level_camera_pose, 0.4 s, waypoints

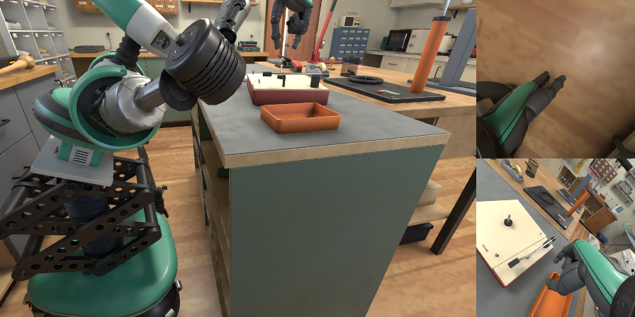R 125 20 676, -1 100 1, 92 1 39, 22, tips 15 21 125, 15 72 126, 7 44 74, -10 40 66, -21 39 59. L -371 977 1037, 70 70 -14, 70 -71 -8, 42, tips 69 -88 86, 35 -146 93, 5 -144 112, -22 -145 97, -34 -69 109. Base. Camera 1057, 1 47 88, 100 -1 0
R531505419499600501592501539022t500500500i500500500m500500500r500500500l500500500 L407744509570570486570429492042t500500500i500500500m500500500r500500500l500500500 B500500500

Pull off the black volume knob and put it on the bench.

R531505419499600501592501539021l501500500 L407742509570570486570428492046i499500500m499491490r500498496l500500499
